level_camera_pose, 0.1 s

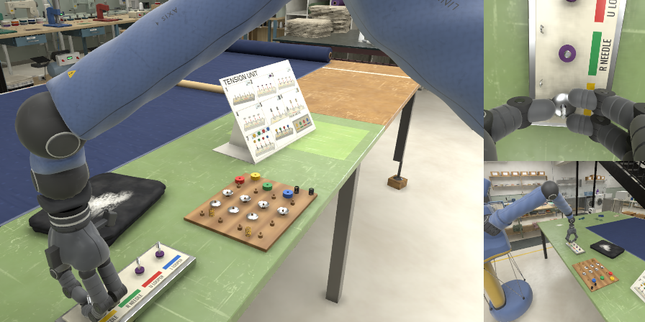R -268 531 519, 0 100 0, 85 0 -52, 12, tips 0 -21 159, 15 13 161, -15 13 161. Base. Camera 1422, 0 43 90, 100 0 0
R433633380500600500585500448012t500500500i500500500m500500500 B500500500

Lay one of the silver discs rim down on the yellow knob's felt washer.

R433634380500600500585500448000t500504498i500497499m500496498
